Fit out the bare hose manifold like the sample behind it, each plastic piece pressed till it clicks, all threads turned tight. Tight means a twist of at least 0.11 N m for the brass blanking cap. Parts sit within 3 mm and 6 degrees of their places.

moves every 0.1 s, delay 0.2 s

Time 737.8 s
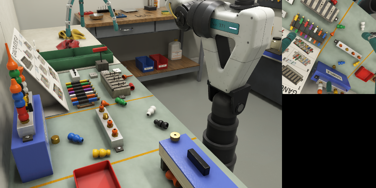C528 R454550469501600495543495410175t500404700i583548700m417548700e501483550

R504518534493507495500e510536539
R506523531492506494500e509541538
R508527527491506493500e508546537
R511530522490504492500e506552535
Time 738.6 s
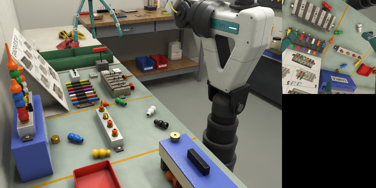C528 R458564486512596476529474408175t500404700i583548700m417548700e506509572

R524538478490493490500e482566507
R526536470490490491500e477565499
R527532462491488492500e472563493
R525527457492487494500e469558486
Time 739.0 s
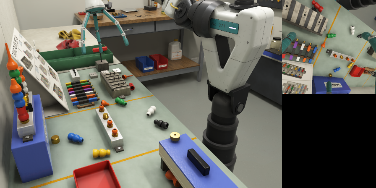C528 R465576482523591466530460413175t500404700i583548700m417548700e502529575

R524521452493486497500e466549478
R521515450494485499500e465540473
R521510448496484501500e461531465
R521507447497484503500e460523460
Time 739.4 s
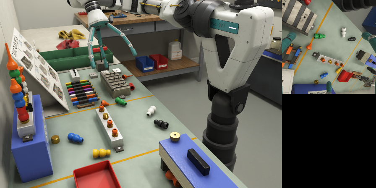C528 R472585469534586462538450422175t500404700i583548700m417548700e491547569

R522504447499483505500e460516458
R523501449500483506500e461508455
R524499452501482508500e462500451
R524498455502482510500e465493451
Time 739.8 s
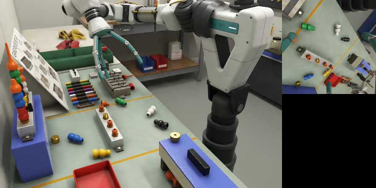C528 R479588453538586465553449432175t500404700i583548700m417548700e477554556

R524498458503483511500e468486451
R522497463504484512500e471482451
R520497467505485513500e475476454
R518497471506486514500e478473455
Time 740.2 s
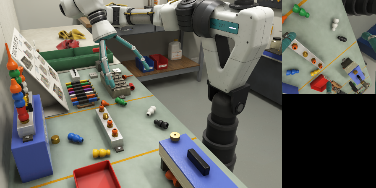C528 R485588440535590475569457442175t500404700i583548700m417548700e466551539

R516497475506487514500e483468458
R514497479506488514500e487467461
R512497483506489514500e490468466
R509498486506490513500e493469468
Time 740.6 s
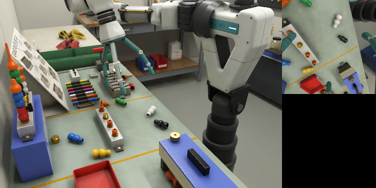C528 R489588432525596485583471451175t500404700i583548700m417548700e459542524

R507498489506491513500e495471472
R505497490505493512500e497473477
R504497493505494511500e499475479
R503498494504495509500e500479484
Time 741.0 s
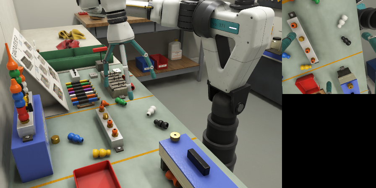C528 R491587428512599494590486459175t500404700i583548700m417548700e457532514

R502498496504496507500e500482488
R502499497503497506500e500487492
hold
hold
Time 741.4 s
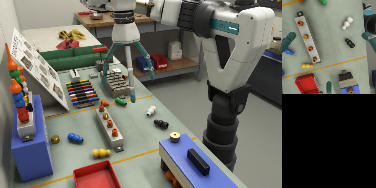C528 R491587427503600499593497464175t500404700i583548700m417548700e457525508

hold
hold
hold
hold
R503498499
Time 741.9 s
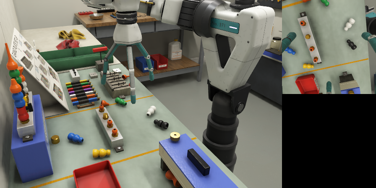C528 R491587426500600500594500465175t500404700i583548700m417548700e457524507

R503497499
hold
R503498499
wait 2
R504501491500498492500t500503500i497499500m503499500
R506503480500495484500t500505500i496498500m504498500
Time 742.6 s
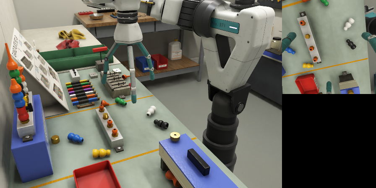C528 R491587426500600500594500465175t500404700i583548700m417548700e457524507

R512507461499492473500t500505500i496498500m504498500
R518511443498490466500t500505500i496498500m504498500
R524514430496490462500t500505500i496498500m504498500
R527516424495490461500t500501500i500499500m500499500
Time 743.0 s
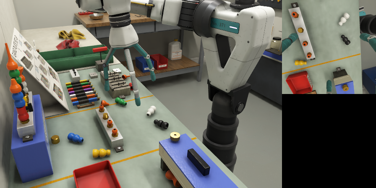C528 R495588417523597500593478471168t500410700i578545700m422545700e455531501

R529517422494491462500t500513503i484490504m516490504
R530518422493492462500t500501500i499499500m501499500
R531519422492492462500t500511502i485492503m514492503
R531520423491493462500t500494498i507504497m493504497
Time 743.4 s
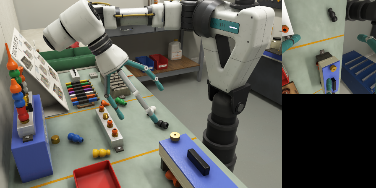C528 R505592393560580500579441483145t500420702i568539702m432539702e455548481

R528518431491494464500
R524516443491496467500i509505497
R517511460493498474500
R511508475494499480500m499501500
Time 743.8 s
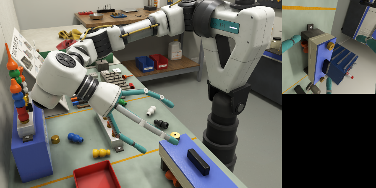C528 R515596371586551500550414494158t500414700i574542700m426542700e463567460

hold
R503502495498500494500
R502500498
hold
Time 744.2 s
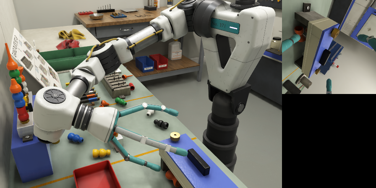C528 R518597365594535499535406500159t500414700i574543699m425543700e468574454

hold
hold
R509501500
R516502500
R523504500
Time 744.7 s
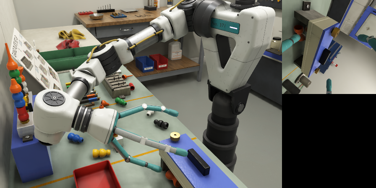C528 R518597365594534499534406500159t500414700i574543699m425543700e468575454

R526505500
R526505500
R523505500
R518505500
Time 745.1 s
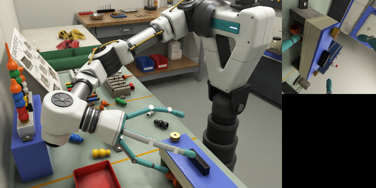C528 R524599365594534499534406500159t500414700i574543699m425543700e469577455

R513505500
R508505500
R505505500
R503504500
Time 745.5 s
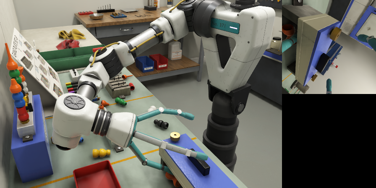C528 R530600365594534499534406500159t500414700i574543699m425543700e469579455

hold
hold
hold
hold
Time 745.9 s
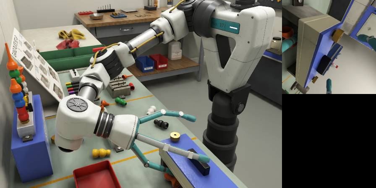C528 R530602365594534499534406500159t500414700i574543699m425543700e470579455

hold
hold
R501500500
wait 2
R499500499
R496500497
R492500495t500499500
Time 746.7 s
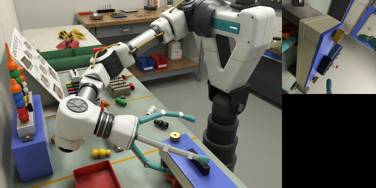C528 R530602365594534499534406500159t500414700i574543699m425543700e470579455

R489500494t500498499
R487500493t500497499
R485499492t500496499
R485499492t500494499
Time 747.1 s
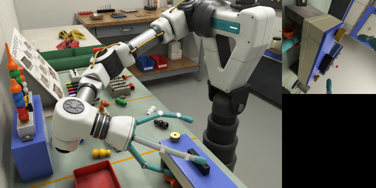C528 R527602364594534499534406500158t500417700i574543699m425543700e470579453

R486500492
R489500494t500493498
R492501495t500492498
Rt500492498
